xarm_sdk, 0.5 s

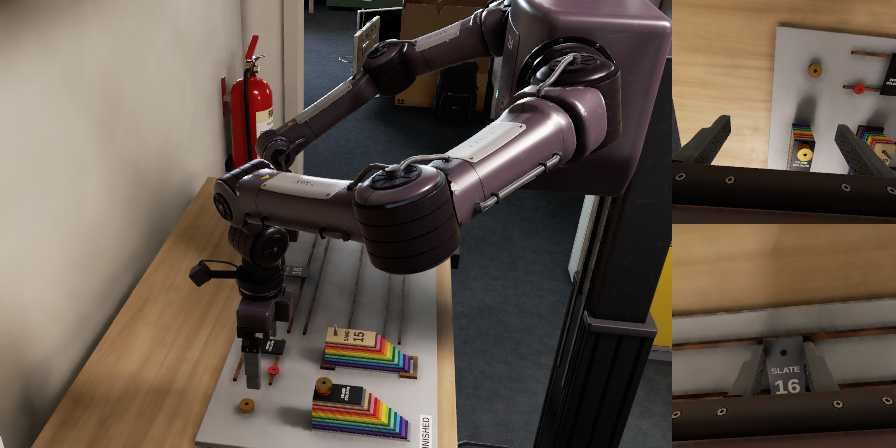R 546 -203 776, 0 0 -100, 2 -100 0, 39. L 467 266 934, 0 0 -100, 2 -100 0, 110. Base. Camera 262 1047 1632, 11 -86 -50, -99 -14 3
right.set_servo_cartesian([546.0, -203.4, 775.6, 180.0, 0.3, 1.0])
right.set_gripper_position(302)
left.set_servo_cartesian([466.6, 266.5, 933.9, 179.9, -0.1, 1.3])
left.set_gripper_position(850)
base.move(0.0, 0.0, 0.0)

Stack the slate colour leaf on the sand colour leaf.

right.set_servo_cartesian([507.4, -142.4, 824.7, 181.3, 1.4, 1.0])
right.set_gripper_position(256)
left.set_servo_cartesian([466.3, 266.0, 934.5, 179.9, -0.1, 1.3])
base.move(0.1, -0.1, 0.0)
